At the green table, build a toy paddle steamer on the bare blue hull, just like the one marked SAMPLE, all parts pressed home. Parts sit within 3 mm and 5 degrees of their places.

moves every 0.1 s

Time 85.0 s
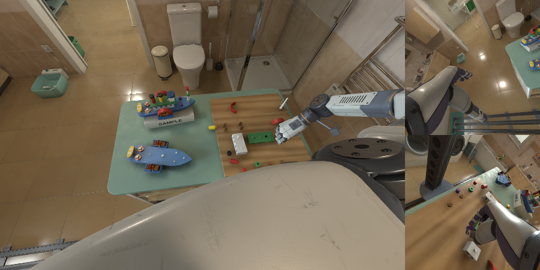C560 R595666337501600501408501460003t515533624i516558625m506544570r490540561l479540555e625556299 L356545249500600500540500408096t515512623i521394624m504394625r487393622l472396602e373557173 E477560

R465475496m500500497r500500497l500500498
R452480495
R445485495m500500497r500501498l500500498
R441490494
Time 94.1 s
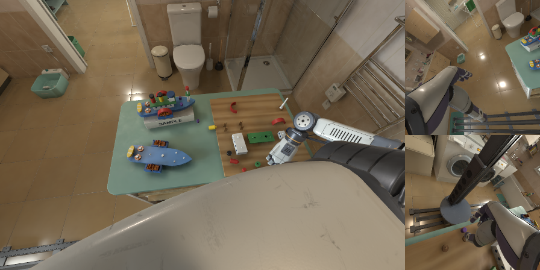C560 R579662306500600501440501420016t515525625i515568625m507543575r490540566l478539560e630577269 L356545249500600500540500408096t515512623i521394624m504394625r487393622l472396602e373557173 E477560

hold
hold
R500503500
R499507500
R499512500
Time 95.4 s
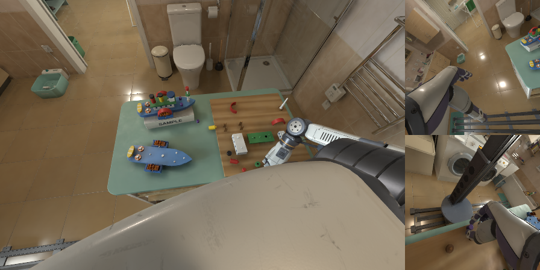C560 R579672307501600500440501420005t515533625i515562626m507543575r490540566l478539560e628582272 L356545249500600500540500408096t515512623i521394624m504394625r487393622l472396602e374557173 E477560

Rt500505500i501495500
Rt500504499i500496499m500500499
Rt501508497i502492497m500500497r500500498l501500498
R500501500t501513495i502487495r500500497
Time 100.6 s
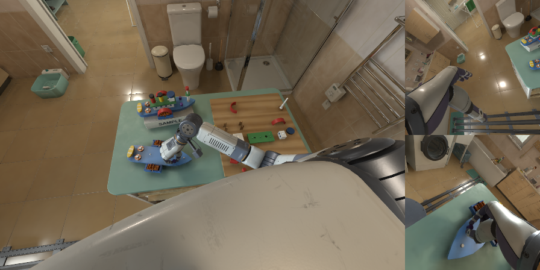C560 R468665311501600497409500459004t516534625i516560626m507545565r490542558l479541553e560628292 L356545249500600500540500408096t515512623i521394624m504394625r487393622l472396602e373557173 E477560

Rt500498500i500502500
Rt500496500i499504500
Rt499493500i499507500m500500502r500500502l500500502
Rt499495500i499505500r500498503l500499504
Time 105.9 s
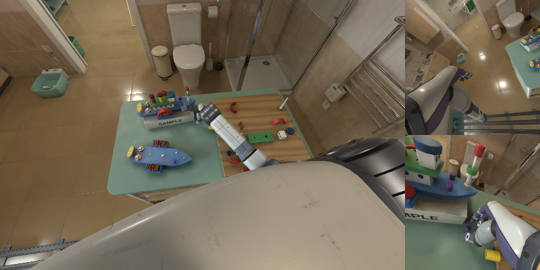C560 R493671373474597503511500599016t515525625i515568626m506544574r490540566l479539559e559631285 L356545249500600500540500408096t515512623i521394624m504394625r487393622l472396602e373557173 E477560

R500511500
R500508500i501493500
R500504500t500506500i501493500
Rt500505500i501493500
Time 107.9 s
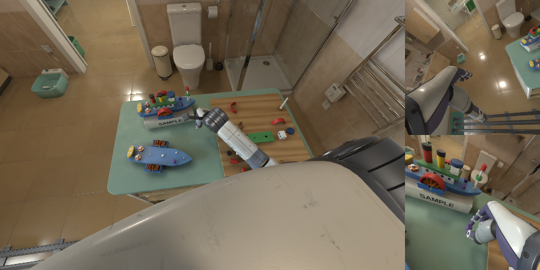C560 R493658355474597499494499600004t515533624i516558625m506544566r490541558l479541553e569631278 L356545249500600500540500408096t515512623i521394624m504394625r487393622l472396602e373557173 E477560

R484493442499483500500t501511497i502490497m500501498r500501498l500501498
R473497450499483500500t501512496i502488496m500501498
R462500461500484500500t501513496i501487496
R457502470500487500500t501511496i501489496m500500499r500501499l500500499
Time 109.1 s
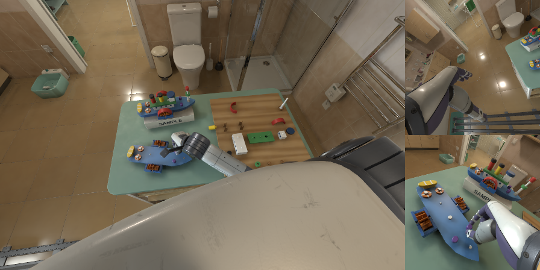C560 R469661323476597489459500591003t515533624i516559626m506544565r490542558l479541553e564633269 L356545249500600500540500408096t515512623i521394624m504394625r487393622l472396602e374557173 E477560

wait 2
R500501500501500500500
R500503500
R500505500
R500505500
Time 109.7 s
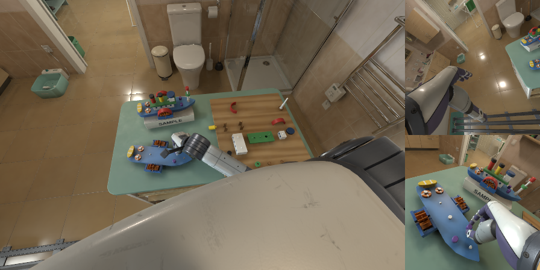C560 R469662323476597490459499591003t515533624i516559626m506544565r490542558l479541553e564633269 L356545249500600500540500408096t515512623i521394624m504394625r487393622l472396602e373557173 E477560

R500505500
R500505500
R500505500
R500505500
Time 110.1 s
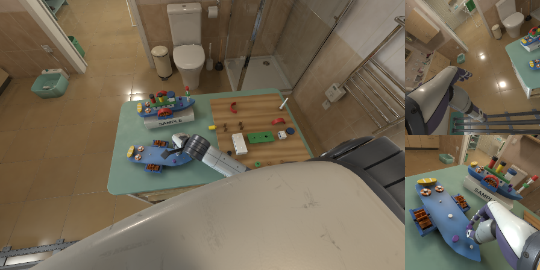C560 R469664323476597490459500591003t515533624i516559626m506544565r490542558l479541553e564633268 L356545249500600500540500408096t515512623i521394624m504394625r487393622l472396602e373557173 E477560

hold
hold
hold
Rt501504499i501495499m500500501
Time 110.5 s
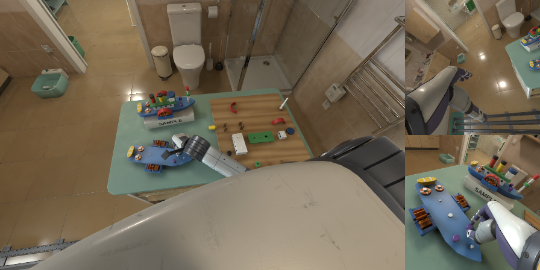C560 R469665323476597490459499591003t515533624i516559626m506544565r490542558l479541553e564633268 L356545249500600500540500408096t515512623i521394624m504394625r487393622l472396602e373557173 E477560

Rt500501500i500498500
Rt500499500i500501500m500500499
Rt500497500i500503500m500500499
Rt500495500i499505500
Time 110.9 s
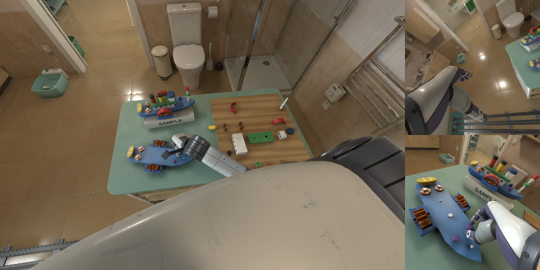C560 R469665323476597490459499591006t515532624i516560626m507544565r490542558l479541553e564633268 L356545249500600500540500408096t515512623i521394624m504394625r487393622l472396602e373557173 E477560

Rt500494500i499507499m500499503r500500502l500499502
Rt500497500i499505499m500498504r500500504l500500503
Rm500500507l500499503
R500499500r500500503l500500503
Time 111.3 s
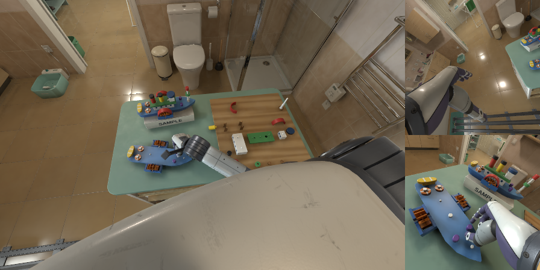C560 R469665323476597490459499591013t515527624i515567625m507542569r490542561l478540556e564633268 L356545249500600500540500408096t515512623i521394624m504394625r487393622l472396602e373557173 E477560

R500494500i500499500
R500488500t500506500i500496500m500500503r500499504l501499503
R499485500502500496500t500505500e495500507
R499486499503500492500t500505500i500496500e489501510
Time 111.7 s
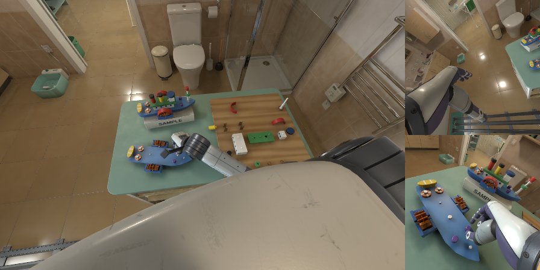C560 R470662323478597491459499591008t515531624i515564625m507543573r490541565l479539559e564633269 L356545249500600500540500408096t515512623i521394624m504394625r487393622l472396602e373557173 E477560

R497489499505500488500t500505500i500496500l500500501e487500517
R496492499505500487500i500496500e488499522
R496498498505500488500t500504500i501496500e490497523
R498503499503500491500t500505500i501496500e493498518
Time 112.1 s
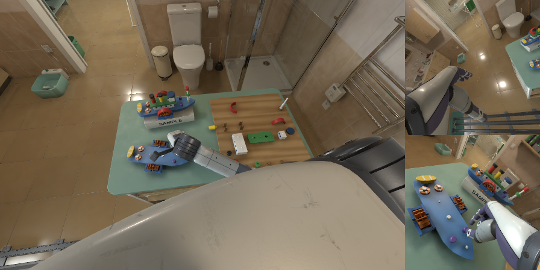C560 R469658323493600497459499591001t515536624i516560625m507543574r490541566l479539560e559633276 L356545249500600500540500408096t515512623i521394624m504394625r487393622l472396602e374557173 E477560

R499505499502500493500i501496500e496498513
R500505499502500495500t500505500i500496500e498498511
R500506500t500505500i500496500
R500508500i500496500
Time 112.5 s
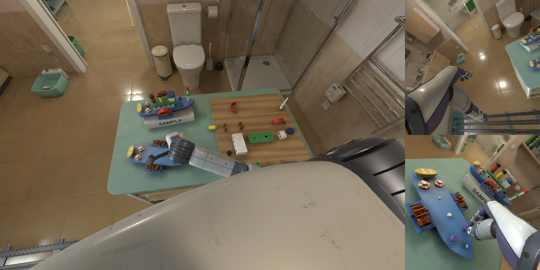C560 R469660323500600500460500591000t515541625i516555625m507543574r490541566l479539560e558632281 L356545249500600500540500408096t515512623i521394624m504394625r487393622l472396602e373557173 E477560

R500510500i501495500
R500512500t500504499i501496499
R500512500t501509497i502491497m500500498r500500498l500501498
R501514500t501511496i501490496m500500497r500500497l501500497
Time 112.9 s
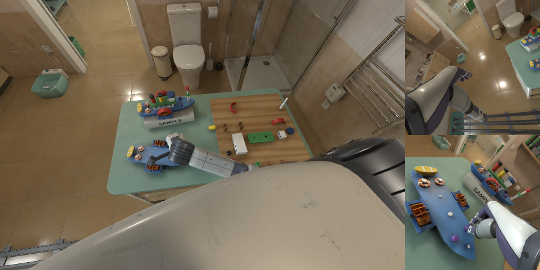C560 R468663323500600501459499591000t515542625i517552626m507543574r490541566l479539559e558632281 L356545249500600500540500408096t515512623i521394624m504394625r487393622l472396602e373557173 E477560

R501514500t501508498i501494498m500500497
R501514500t501502500i500499500m500500498r500500498l500500498
Rm499500500r499500500l500501500
Rt502507498i501494498m500500501r500500501l500500501
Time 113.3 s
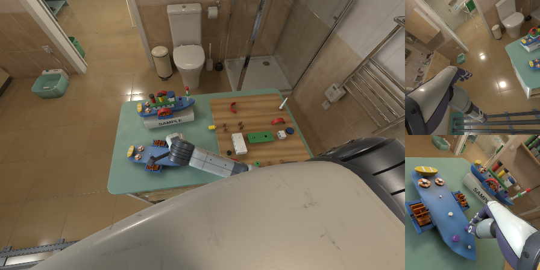C560 R468663324499600501460498591000t514542625i517553626m507543571r490541563l479539557e558632281 L356545249500600500540500408096t515512623i521394624m504394625r487393622l472396602e373557174 E477560

R501509500t502508497i502491497m500501500r500500499l500501500
R501504500t502509497i502490497m500501498l500500499
R501497500t502510496i502488496m500500497r500500497l500500498
R501491500m500500497r500500497l500500498
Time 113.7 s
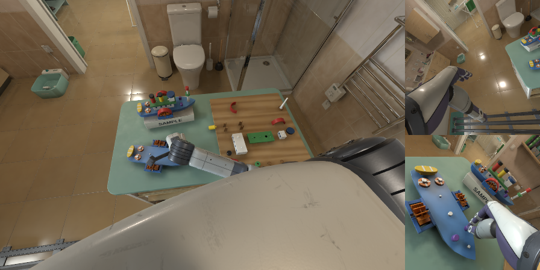C560 R469662323500600501460500591000t515543625i517553626m506544569r490541562l479540556e558632280 L356545249500600500540500408096t515512623i521394624m504394625r487393622l472396602e373557173 E477560

R500490500t501509497i501490496m500500497l501501498
Ri501490496m500500497r500501498l501501498
Rt502511496i501489496m500500497r500501498l500501498
R500500500t502513495i502487495m500501498
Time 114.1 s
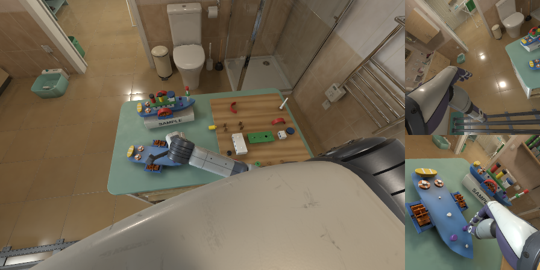C560 R469660323500600500459500591000t514542625i517552626m506544566r490541559l479541554e558632281 L356545249500600500540500408096t515512623i521394624m504394625r487393622l472396602e373557173 E477560

Ri502487495m500501498r499501498l500501498
R500498499m500501498
R500493497r500501498
R499490490t501505498i500494498r500501498l500500499
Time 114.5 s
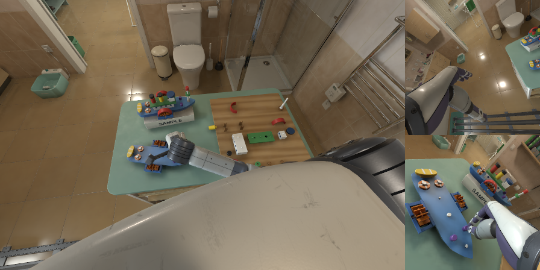C560 R469660322500600500460500591000t514543624i517552626m506545564r490542557l478542552e558632280 L356545249500600500540500408096t515512623i521394624m504394625r487393622l472396602e373557173 E477560

R497492481t501504498i500495498m500499501r500500501l500499500e498501495
R497497476499500500500m500499503l500499502
R497503476i501496498r500499503
R498507482i501496499m500500503l501499502
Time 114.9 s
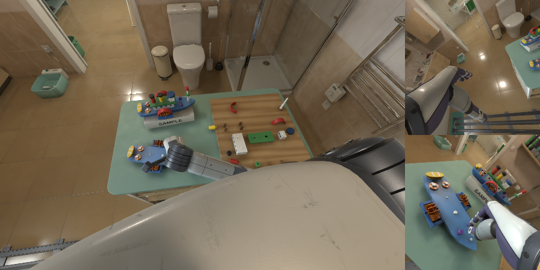C560 R468657314500600500459500591000t514542624i517552626m506544566r490542558l478541553e557633277 L356545249500600500540500408096t515512623i521394624m504394625r487393622l472396602e373557173 E477560

R498509490m500500502r500499502
R499510496t501504499r500500501l501500501
R500510499r500500501
R500510500
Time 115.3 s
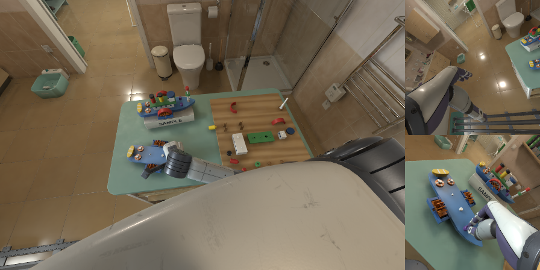C560 R468661312500600500459500591000t514541624i517552626m506544567r490541560l479540554e558633275 L356545249500600500540500408096t515512623i521394624m504394625r487393622l472396602e373557173 E477560

R500510500
R500511500t501504498
R501512500t501509498i501494498m500500501l500500501
R501514500t502512497i502491497m500500499l500500499
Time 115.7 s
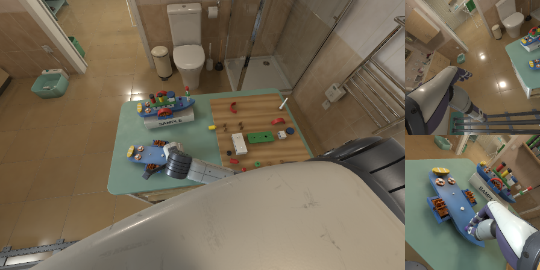C560 R467663312499600500459499591000t514541624i517552626m506544568r490541560l479540555e558633275 L356545249500600500540500408096t515512623i521394624m504394625r487393622l472396602e373557173 E477560

R501514500t502514497i502490496r500501498
Rt502515496i501488496m500500497l500501498
R501515501i501488495m500500497r500501497l500501498
R502512501
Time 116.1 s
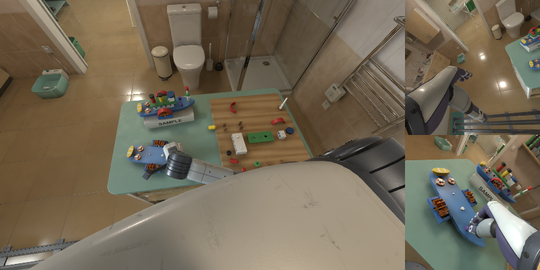C560 R466663312499600501459499591000t513543625i517552626m506544566r490542559l478541553e557633275 L356545249500600500540500408096t515512623i521394624m504394625r487393622l472396602e373557174 E477560

R502506501
R502500501t504515495i502487495m500501498r500501498l500500499
R501493501
R501490501i502486495
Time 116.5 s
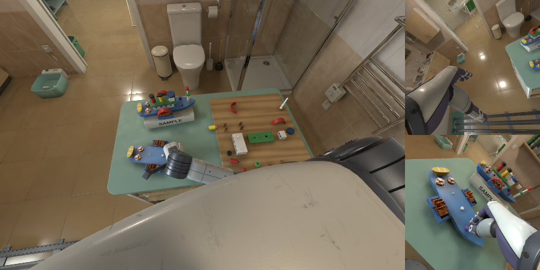C560 R468662312500600500459500591000t513544625i517553626m506545563r490543556l478541551e558633274 L356545249500600500540500408096t515512623i521394624m504394625r487393622l472396602e374557173 E477560

Rt503508496i502488496
Rt503507497i502489496m500500501r500499501
Rt503506498i501490497m500499502r500499502l501500501
Rt503510496i501488495
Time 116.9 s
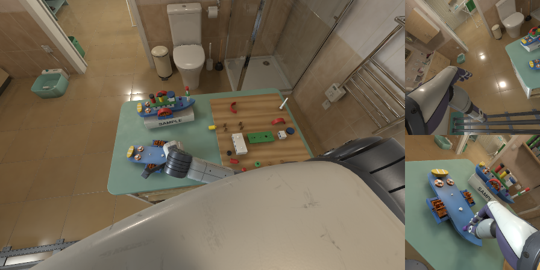C560 R468660312500600500459500591000t513543625i518552626m506545563r490542557l478541551e557633275 L356545249500600500540500408096t515512623i521394624m504394625r487393622l472396602e373557173 E477560

Rt503512496m500500501r499500500
R500500500t502510496i501490496
Rt503511496i502489496m500501499l500500499e501499505
Rt502504499i501495499e504496519
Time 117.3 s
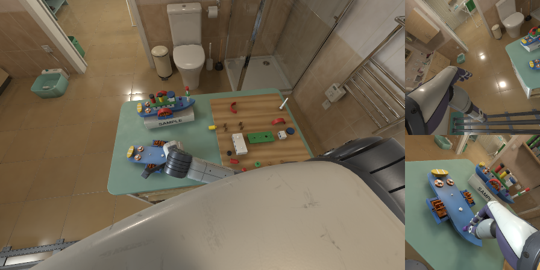C560 R468660312500600500459500591000t513543624i516552626m506545564r490542557l478541552e557633275 L356545249500600500540500408096t515512623i521394624m504394625r487393622l472396602e373557173 E477560

R500500500t502504499i501495499m500499501r500500501l500500501e507491536
Rt502504498i501495498m500499503r500499502l501499502e508487546
Rt502503498i501497499m500499504r500499503l501499503e506483549
R500500500m500500504r500499503l501499503e503481548
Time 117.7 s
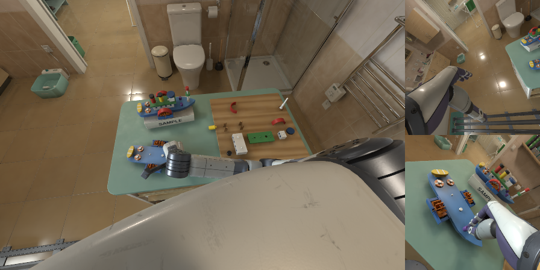C560 R468660312500600500460500591000t513540624i517550625m506544566r490541559l479540554e560629290 L356545249500600500540500408096t515512623i521394624m504394625r487393622l472396602e373557173 E477560

Rt502502499i500502500m500500504r500499504l500499503e500478546
Rt501503499i500501500m500500504r500499504l500499503e498477544
Rt501504499e496474543
R500501500e493473542
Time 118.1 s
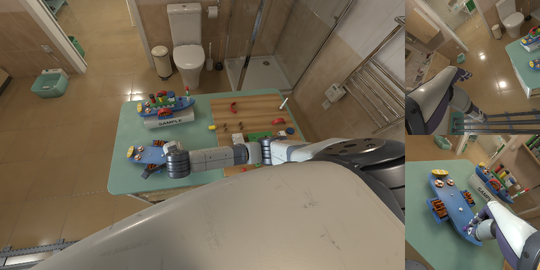C560 R468660312500600500460500591000t513539624i518550625m506544571r490540563l478539557e559620308 L356545249500600500540500408096t515512623i521394624m504394625r487393622l472396602e373557173 E477560

Rt501504499e491471539
Rm500500501l501500501e489470536
Rt501503499r500500501e492478525
R500500500
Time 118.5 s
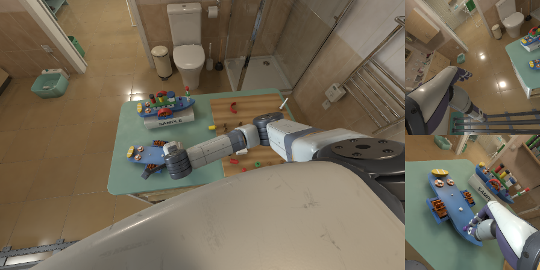C560 R468660312500600500460500592000t513539624i518550625m506544572r490540564l479539558e555610321 L356545249500600500540500408096t515512623i521394624m504394625r487393622l472396602e374557173 E477560

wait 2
Rt501504499
R500500500
hold
R499499500
R497494501i500502500
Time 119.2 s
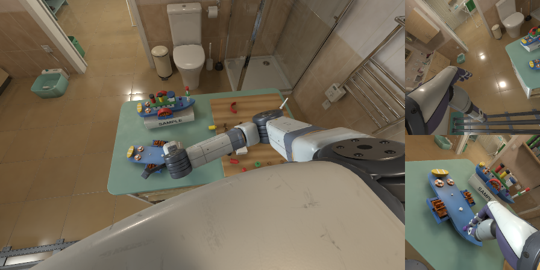C560 R468660312500600500460500591000t513539624i518550625m506544572r490540565l479539558e555609321 L356545249500600500540500408096t515512623i521394624m504394625r487393622l472396602e373557173 E477560

R491490502t501503499
R481489504
R471491506
R460493509e463497502
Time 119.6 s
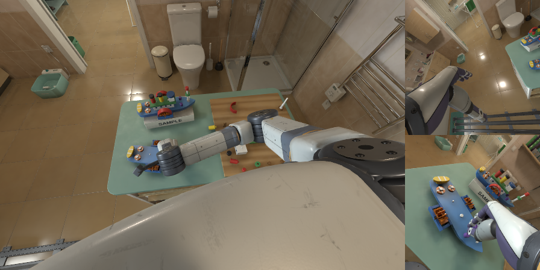C560 R461656313500600500460500591000t513539624i518550625m506544572r490540565l479539558e549609322 L356545249500600500540500408096t515512623i521394624m504394625r487393622l472396602e373557173 E477560

R452495510t501504499r500500499e456495501
R446497512l500500499
R444499512
R446500512
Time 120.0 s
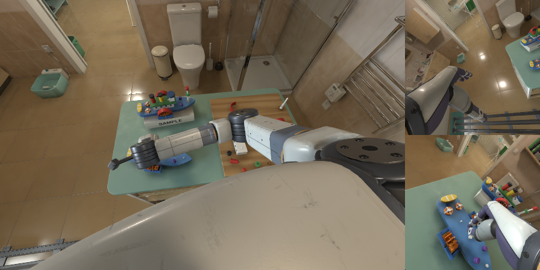C560 R441655317500600500460501591000t513539624i518550625m506544572r490540564l479539558e531607321 L356545249500600500540500408096t515512623i521394624m504394625r487393622l472396602e373557173 E477560

R451502510
R457503509e462491491
R463505508
R470506507
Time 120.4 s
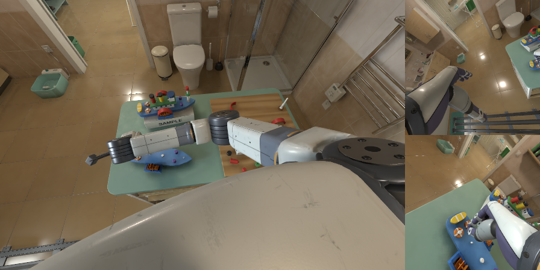C560 R424656321501600499460501591000t513539624i518550625m506544572r490540564l479539557e516604317 L356545249500600500540500408096t515512623i521394624m504394625r487393622l472396602e373557173 E477560

R478508505
R486508503
R493509502t501503498
R498509501
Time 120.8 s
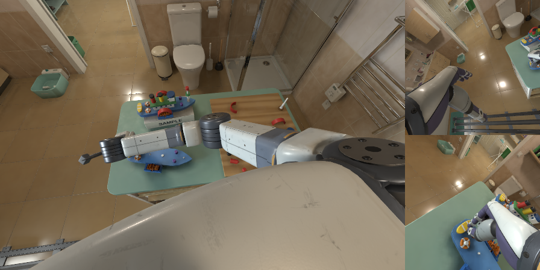C560 R418659322500600500460501591000t513539624i518550625m506544572r490540564l479539557e510603314 L356545249500600500540500408096t515512623i521394624m504394625r487393622l472396602e374557173 E477560

R500510500i500502500
R500510499t501505499i501500500m500500498r500500499l500501499
R500510500t501505499m500500497r500501498
R500511500t501506499l500501498
